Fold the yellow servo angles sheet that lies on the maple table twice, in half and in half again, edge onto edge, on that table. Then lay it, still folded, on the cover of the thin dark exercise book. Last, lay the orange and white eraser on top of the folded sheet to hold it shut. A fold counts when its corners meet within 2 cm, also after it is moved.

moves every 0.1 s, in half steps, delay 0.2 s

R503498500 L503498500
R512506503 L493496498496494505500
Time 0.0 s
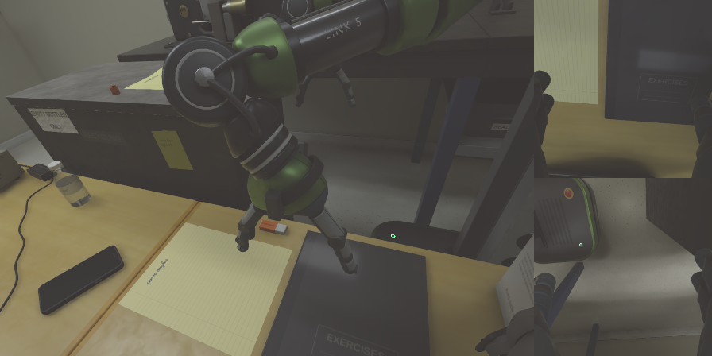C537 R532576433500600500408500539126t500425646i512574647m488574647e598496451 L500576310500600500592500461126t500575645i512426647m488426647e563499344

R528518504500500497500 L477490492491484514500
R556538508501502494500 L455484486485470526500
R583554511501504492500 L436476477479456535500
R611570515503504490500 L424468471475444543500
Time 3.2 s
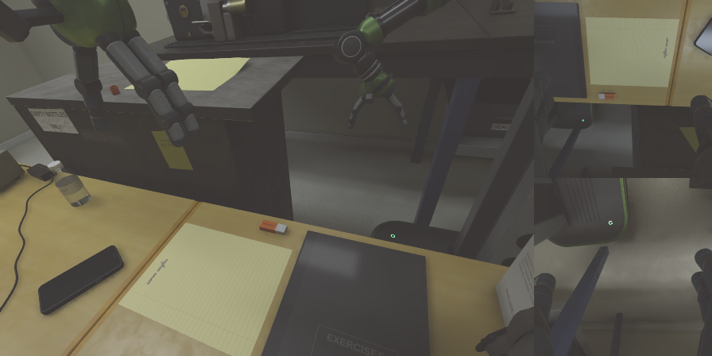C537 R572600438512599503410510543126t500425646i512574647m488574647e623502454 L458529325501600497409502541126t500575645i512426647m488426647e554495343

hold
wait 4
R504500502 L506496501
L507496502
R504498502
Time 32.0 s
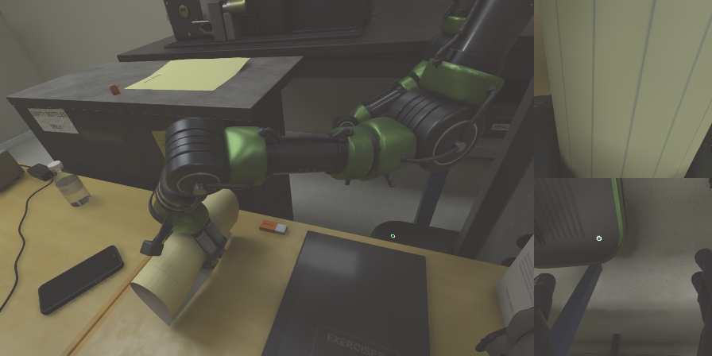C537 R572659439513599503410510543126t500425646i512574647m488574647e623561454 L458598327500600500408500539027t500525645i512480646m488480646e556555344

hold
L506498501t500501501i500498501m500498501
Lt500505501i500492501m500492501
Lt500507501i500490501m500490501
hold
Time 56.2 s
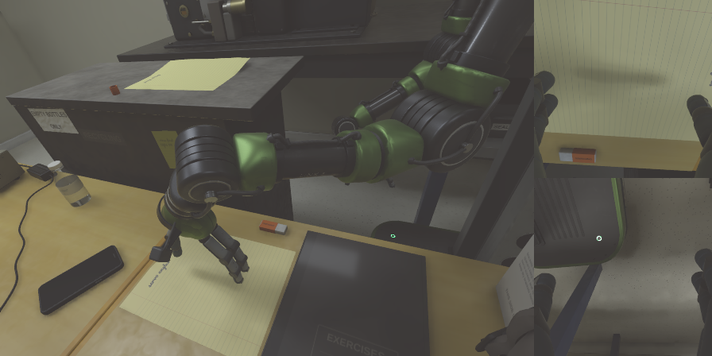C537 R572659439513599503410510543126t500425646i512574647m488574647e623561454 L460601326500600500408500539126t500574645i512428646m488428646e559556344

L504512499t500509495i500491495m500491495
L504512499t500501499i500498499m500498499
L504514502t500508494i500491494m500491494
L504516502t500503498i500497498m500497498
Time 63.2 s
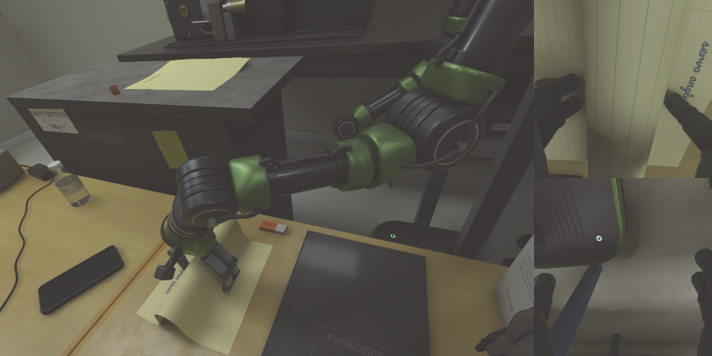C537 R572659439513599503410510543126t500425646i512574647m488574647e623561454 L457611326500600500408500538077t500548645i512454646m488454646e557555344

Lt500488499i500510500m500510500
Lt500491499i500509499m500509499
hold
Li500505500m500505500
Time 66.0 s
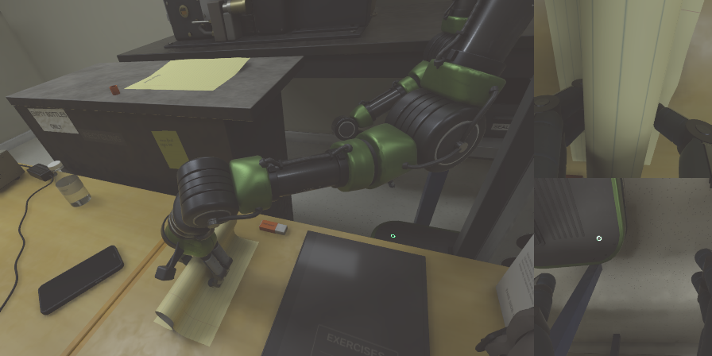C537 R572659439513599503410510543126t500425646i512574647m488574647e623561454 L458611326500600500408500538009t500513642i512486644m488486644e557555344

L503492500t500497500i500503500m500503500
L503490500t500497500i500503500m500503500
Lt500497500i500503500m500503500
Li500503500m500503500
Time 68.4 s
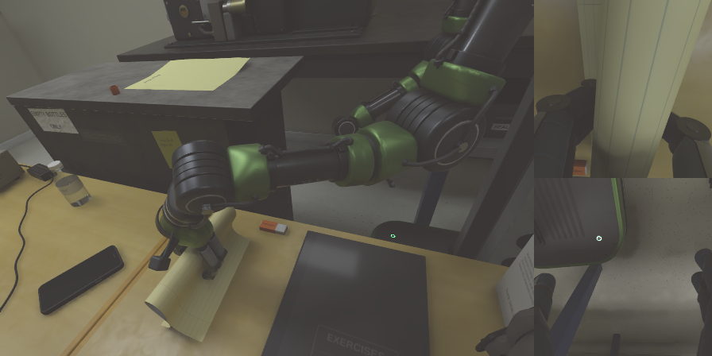C537 R572659439513599503410510543126t500425646i512574647m488574647e623561454 L458605326500600500408500538000t500509644i512491646m488491646e557555344

L501474502m500501500
L503472500
L503470500t500498499m500502499
L503476500
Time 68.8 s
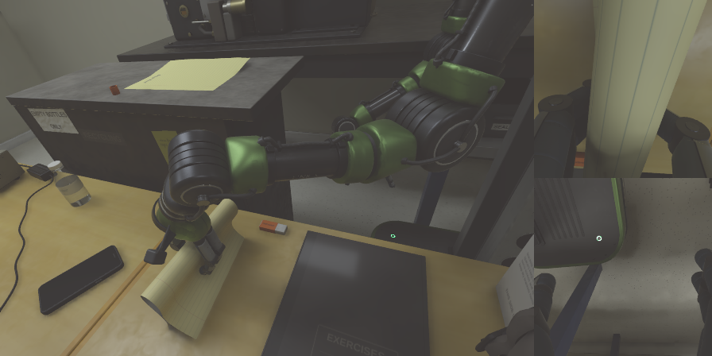C537 R572659439513599503410510543126t500425646i512574647m488574647e623561454 L458601326500600500408500538000t500509645i512492646m488492646e556555344

L503484500
hold
hold
hold
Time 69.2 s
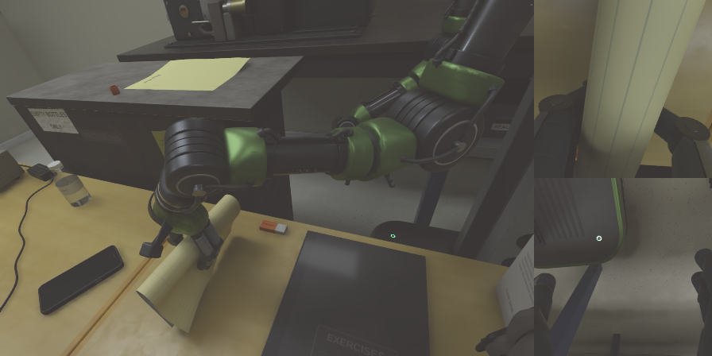C537 R572659439513599503410510543126t500425646i512574647m488574647e623561454 L458598326500600500408500538000t500508644i512492646m488492646e556555343

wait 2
L500498500492512496500t500497499i500503499m500502500
L499498498487526492500t500494498i500505498m500505499
L499498498482536489500t500492497i500507497m500507498
L499500498479540488500t500491496
L500500500478542487500i500507497
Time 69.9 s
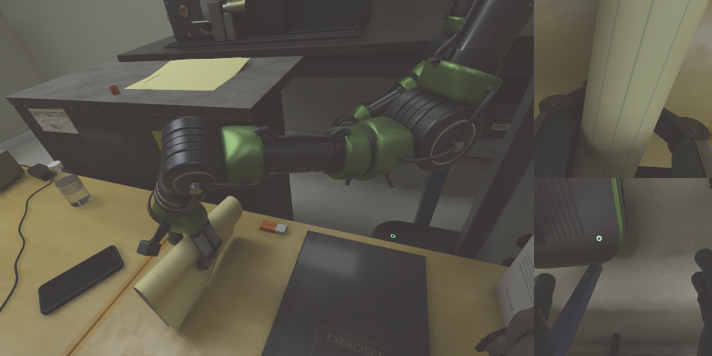C537 R572659439513599503410510543126t500425646i512574647m488574647e623561454 L457598326503600495411504545000t500508644i512493646m488493646e554554343

L502500499476542488500m500506497
L500500497476544488500
L500498497478542487500
L500500497478542487500
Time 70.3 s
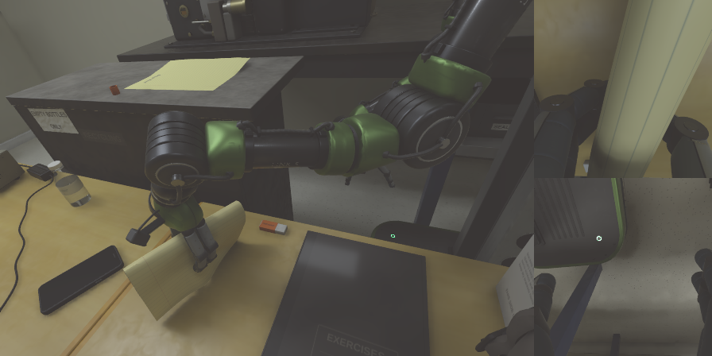C537 R572659439513599503410510543126t500425646i512574647m488574647e623561454 L457598325507598481425518564000t500507644i512493646m488494646e550552344

L502500499478542487500
L502500499476542488500
L502500499475542486500
L502500499477542485500
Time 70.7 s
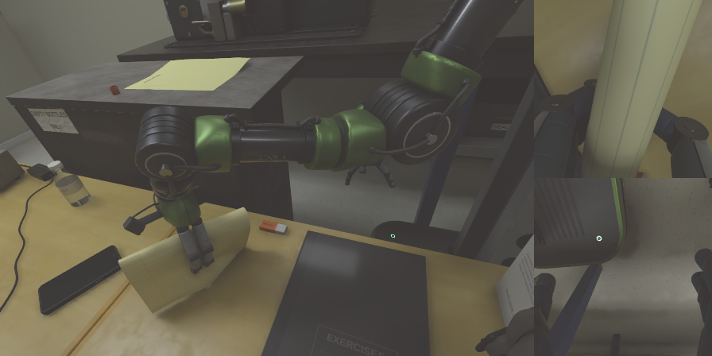C537 R572659439513599503410510543126t500425646i512574647m488574647e623561454 L457598324508594467444532577000t500507644i512493646m488494645e547551345

L502500499478542487500
L502502499478542487500
L503502500476542488500
L503502500476542488500
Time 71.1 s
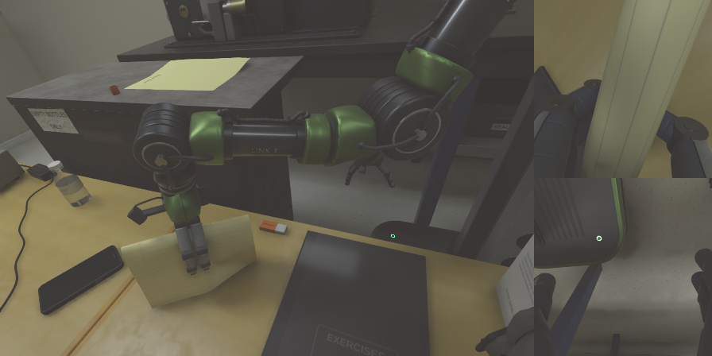C537 R572659439513599503410510543126t500425646i512574647m488574647e623561454 L457599323505588453467546582000t500507644i512493646m488494645e545550347

L503502500478542487500
L503502500478542487500
L504504502478540487500
L503512508483534490500
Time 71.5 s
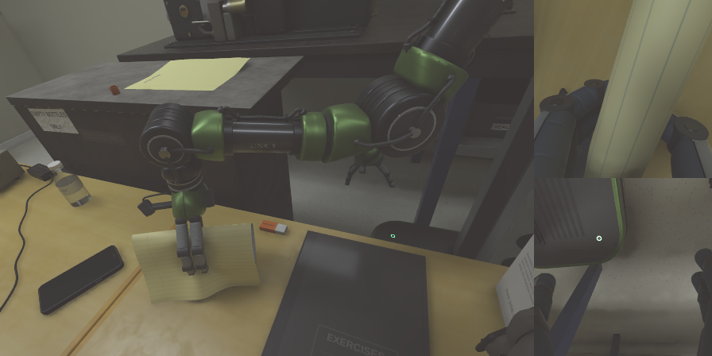C537 R572659439513599503410510543126t500425646i512574647m488574647e623561454 L457599323499581441491559580000t500507644i512494646m488494645e545550349

L504522512487524492500
L504532519
L505538524
L505540526
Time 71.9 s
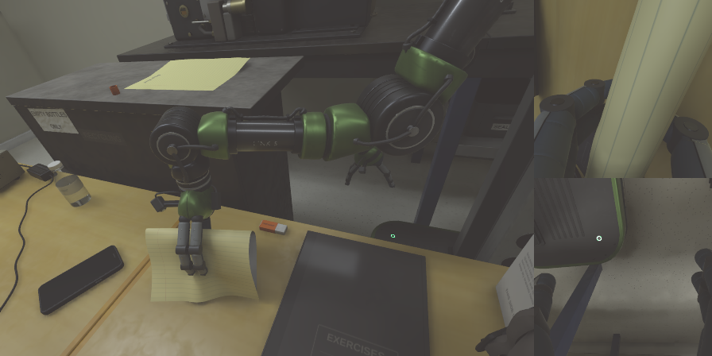C537 R572659439513599503410510543126t500425646i512574647m488574647e623561454 L457603324491575434509567574000t500507644i512494646m488494645e546551351

L506538525503500500500
L506526518516500498500
L504514509530500497500
L502504499542500496500
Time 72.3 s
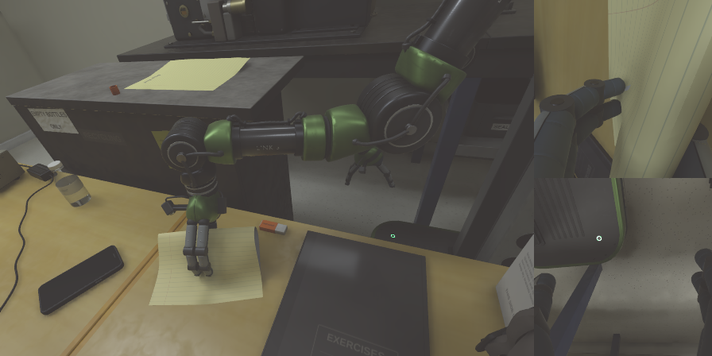C537 R572659439513599503410510543126t500425646i512574647m488574647e623561454 L457608328491575434510566574000t500507644i512493646m488493646e547551353

L500500497548500494500
L502500499550500493500t500496498i500504498m500504498
L501502502550500493500t500503501i500498500m500498500
L502502503548500494500t500508502i500493501m500493501
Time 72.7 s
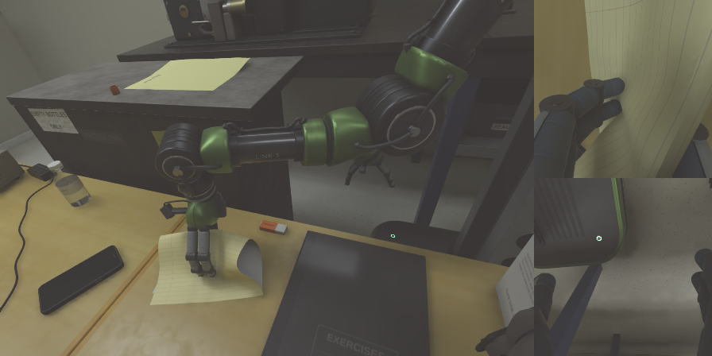C537 R572659439513599503410510543126t500425646i512574647m488574647e623561454 L457610329494588453511548587000t500507644i512493646m488493646e545550348

L502502503548500494500t500508502
L502502503546500496500t500510501i500491500m500490501
L501502502544500495500t500509501i500494500
L501502502538500494500t500511501i500492500m500491501
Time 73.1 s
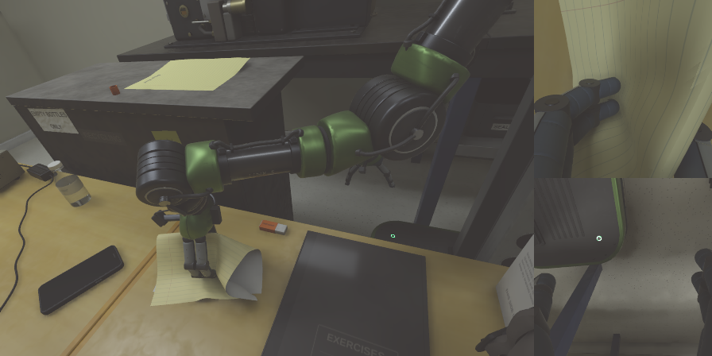C537 R572659439513599503410510543126t500425646i512574647m488574647e623561454 L457611330497598478513522597008t500512645i512487647m488488646e541547342

L502502503531500495500t500511501i500493500m500491501
L504502505520500497500t500511500i500493500m500490501
L505502506513500498500i500492500m500489501
L503502508506500501500t500501500i500493500m500489501
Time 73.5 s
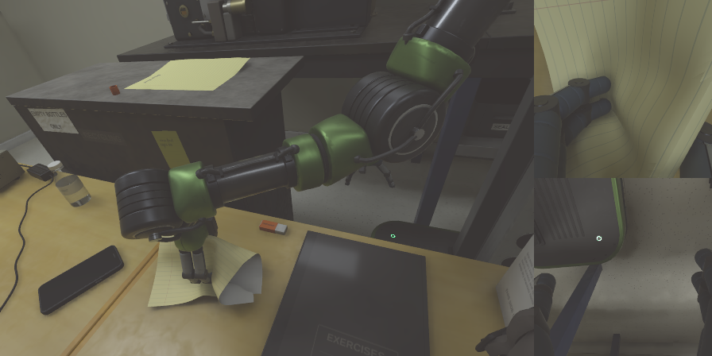C537 R572659439513599503410510543126t500425646i512574647m488574647e623561454 L457611331500600499513501599028t500524646i512478647m488480646e537544338

L504502509500500500500t500502500i500490499m500486500
L506504511i500491499
L504504512t500505500i500490499m500487500
L504502512t500505500i500492500m500488500
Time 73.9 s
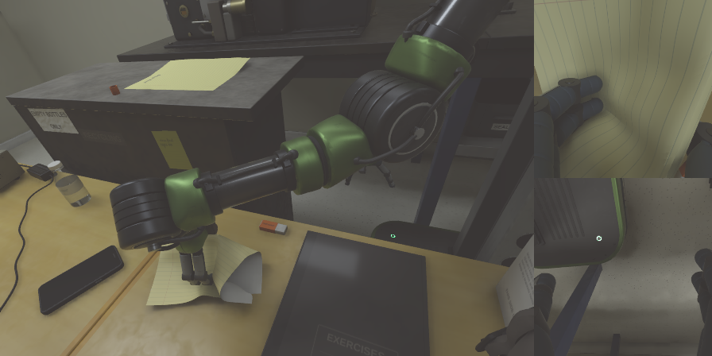C537 R572659439513599503410510543126t500425646i512574647m488574647e623561454 L458611332500600503513497599041t500528646i512470646m488471646e538544338

L506502511
L504500509496500501500i500497501m500493501
L505496506491500502500t500496499i500501500m500500501
L504494505488500501500t500491498i500506500m500507500
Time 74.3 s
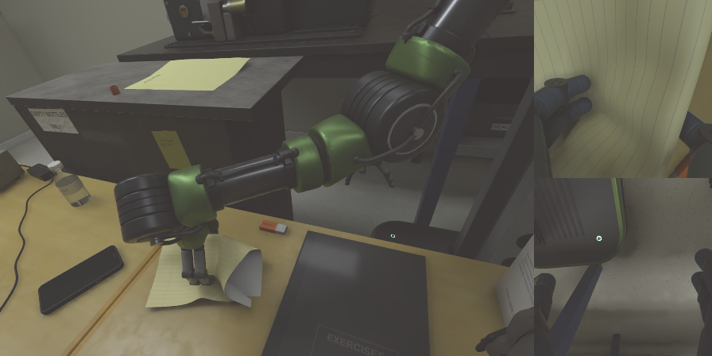C537 R572659439513599503410510543126t500425646i512574647m488574647e623561454 L458611334500600502513498599055t500533646i512461646m488461645e538545339

L502494503487500502500t500488497i500510499m500511499
L502496499488500501500t500490498m500511500
L501496494491500502500t500492499i500508500m500509500
L501498492t500493499i500507500m500508500
